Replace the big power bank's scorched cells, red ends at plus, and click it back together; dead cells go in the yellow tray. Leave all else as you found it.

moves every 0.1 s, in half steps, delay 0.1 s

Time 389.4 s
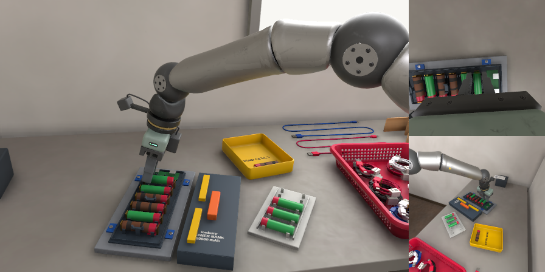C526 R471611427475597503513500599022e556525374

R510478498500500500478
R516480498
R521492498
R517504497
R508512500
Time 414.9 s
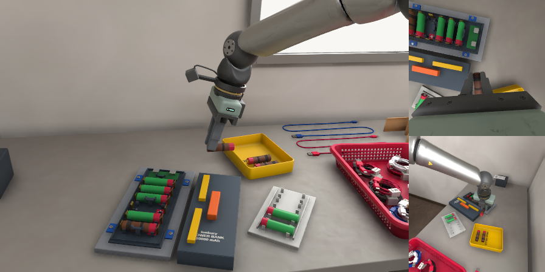C526 R510598445475597495481500598016e581507386

R574502576500484500500
R576512574500484500500
R570524569500484500500
R551550551500490500500
R529572530500494500500
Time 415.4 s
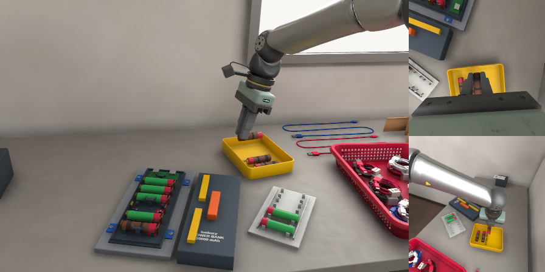C526 R528602463476597491468500595016e589512397

R512568511
R504546504
R500524500
R499512499500500500510
R499506499500500500506
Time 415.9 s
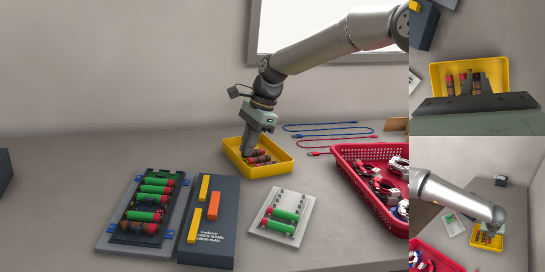C526 R530615465476597491466500594026e589520402

hold
R500500500
hold
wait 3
R500478500
R501456496500502500500
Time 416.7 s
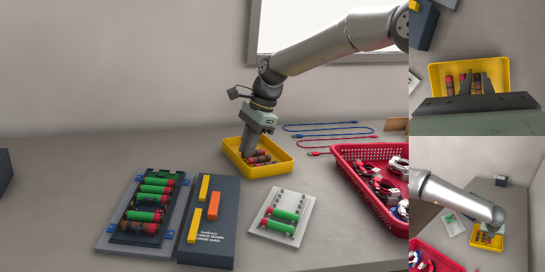C526 R530615465476597491466501594022e589520402

R503438473500510500500
R504434449500518500504
R506452423500528500500
R510478408500536500500
R511492398500538500500
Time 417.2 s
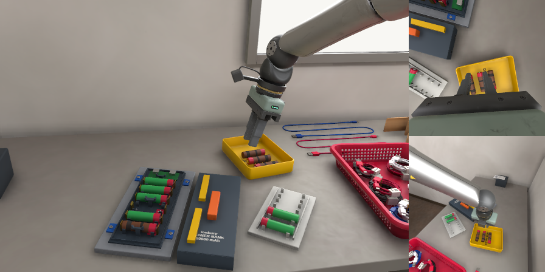C526 R532601449474597496486500599026e592500387

R511496398500538500500
R513500399499538499500
R511502398499538499500
R511502398499538499500
R510502399500536500500
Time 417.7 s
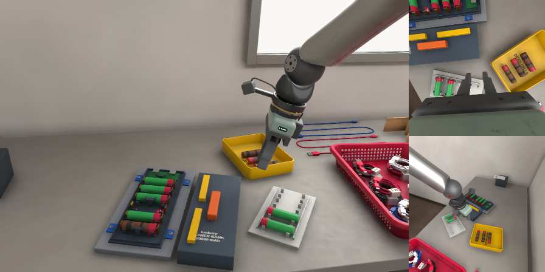C526 R535601421475597506523500597026e594484366

R510512405500534500500
R510522416499532499500
R506532450499520499500
R502534483
R500524500
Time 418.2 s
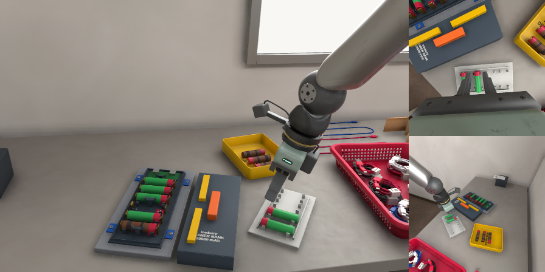C526 R537607404477597512544500590026e592481356

R500508500
hold
hold
R500514500
R499528501
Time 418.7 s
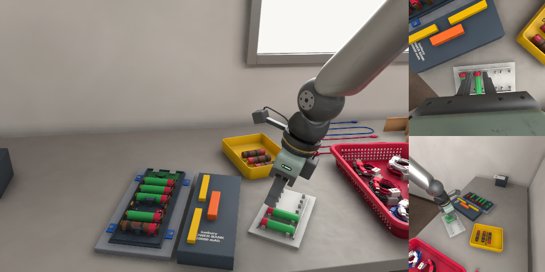C526 R537609404477597511544500590026e591482357

R499532501
R500524500
R501514499
hold
R500502500
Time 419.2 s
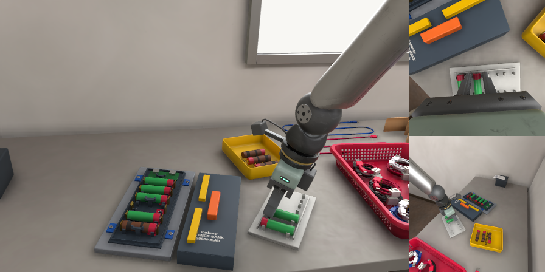C526 R537614404477597511544500590026e589484360

R500502500500500500474
hold
hold
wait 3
R500482500
R497462500500504500500
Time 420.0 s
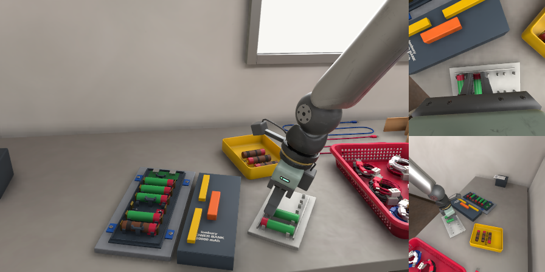C526 R537614404477597511544500590016e589484359

R490446502500514500500
R482444502500524500500
R477456501500532500500
R475472501501536499500
R473484502501538499500
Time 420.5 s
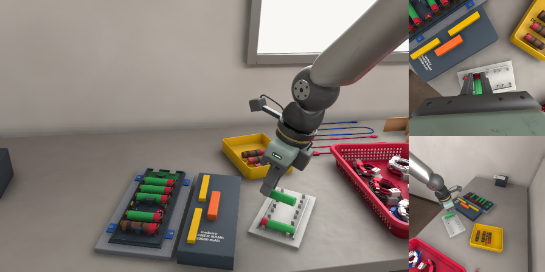C526 R533601404479597516561500579016e589481348

R475490501500536500500
R475492501500536500500
R475496501500538500500
R475496501500538500500
R476498502500536500500
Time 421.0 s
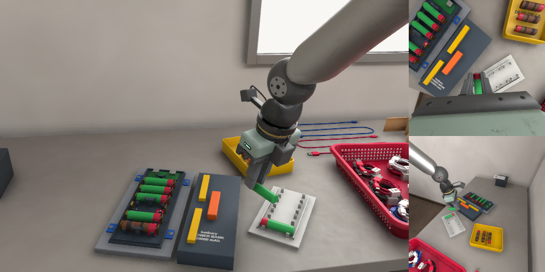C526 R526599404487597522585500552016e580484341

R475500501500536500500
R475500501500536500500
R476500499501536501500
R476500499501536501500
R473500499500536500500
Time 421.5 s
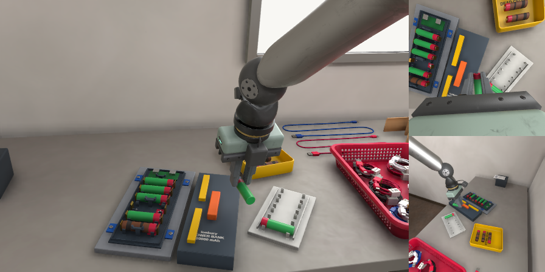C526 R520599405494597525597500523016e572488336

R475500501500538500500
R476500499500538500500
R476500499500536500500
R476500499500536500500
R476500499500536500500
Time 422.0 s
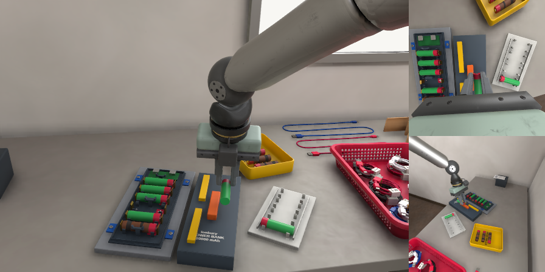C526 R513599405503597526599500488016e562496331

R476500499500536500500
R476502499500536500500
R474500498500536500500
R474500498500536500500
R476500499500536500500
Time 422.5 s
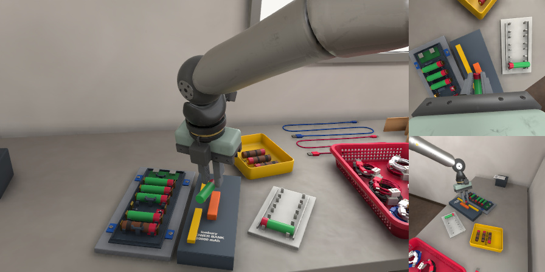C526 R505598404513597523587500451016e553507329

R476500499500536500500
R474500498500536500500
R474502498500538500500
R476500499500538500500
R474500498500536503500
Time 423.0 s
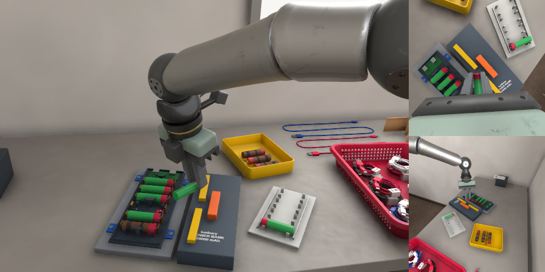C526 R499599404520596517567499426016e547515332

R473500497500536503500
R474502498500536500500
R474502498500536500500
R474500498500536500500
R474502498500536500500
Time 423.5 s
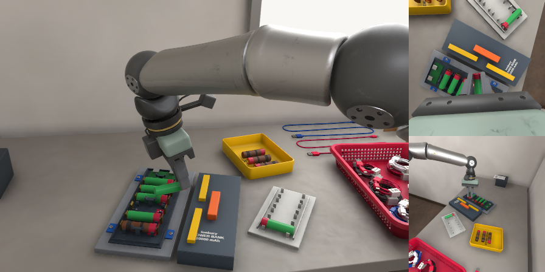C526 R492599403524597510537500407016e543524337

R474504498500536500500
R473504497499536501500
R473506497500536500500
R474510498500536500500
R479516496500532500500
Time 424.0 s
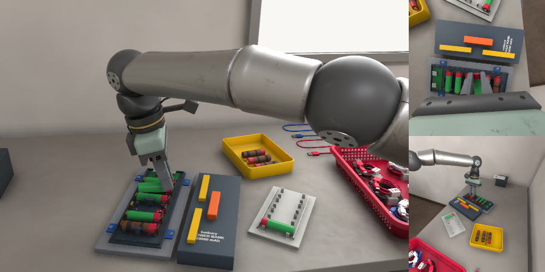C526 R483600402526596500499500400016e540537349

R487524499499520501500
R493530499499508501500
R497520500
hold
hold
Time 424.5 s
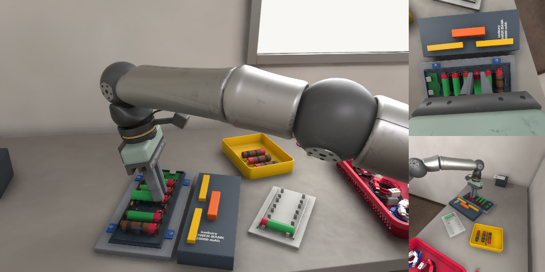C526 R481605402526597496487499401016e540542352

hold
R500510500
R501520499501500499500
R500522497
R499516499
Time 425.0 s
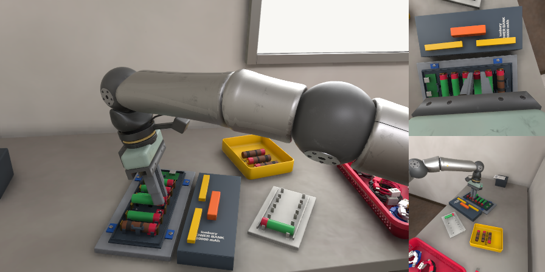C526 R481609402526596497487500401016e539543352

R500512500
R500508500500500500510
R500504500501500501506
hold
R500498500500500500500
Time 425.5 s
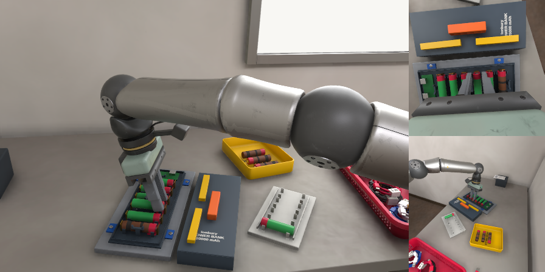C526 R481611402526597497487501401022e539544351

hold
hold
hold
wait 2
R497488500
R492478503500500500478
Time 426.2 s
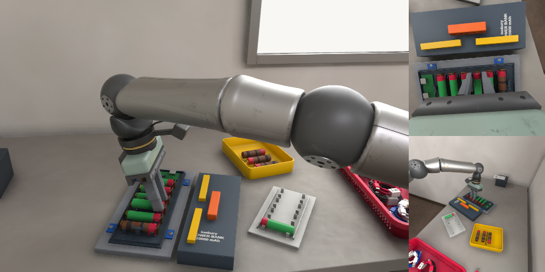C526 R481611402526597497487500401022e539544351

R482482505
R477494503
R484506502
R494512500
R497518500
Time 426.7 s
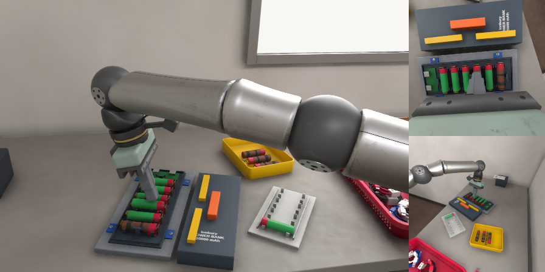C526 R477608402526596497487501401000e540550359

R499518501
R500522500
R500524500
hold
hold
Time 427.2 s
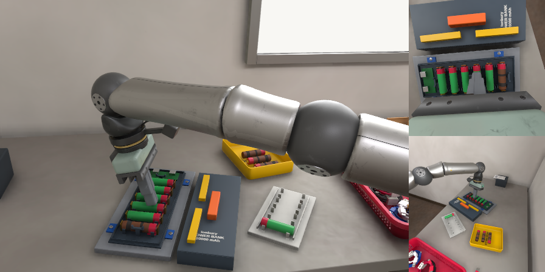C526 R477610403526597497487501401000e540551359

R500504500
R501486496
R502468474
R506456450500500500521
R508474433e495438410
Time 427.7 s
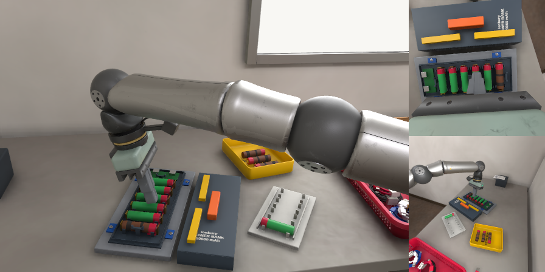C526 R477606399526597497487500401000e539543352

R512496432500500500500e495452412
R507512452e497478442
R502520480
R501516496
R501506499
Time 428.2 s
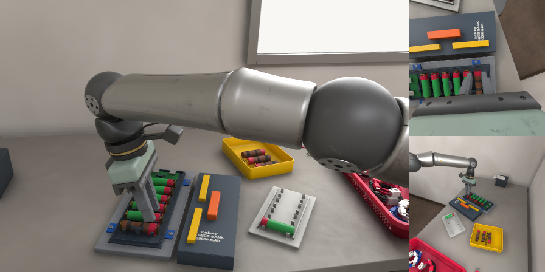C526 R479607387526597497486500401021e538538338

hold
hold
hold
R500512500499500501500
R499526501
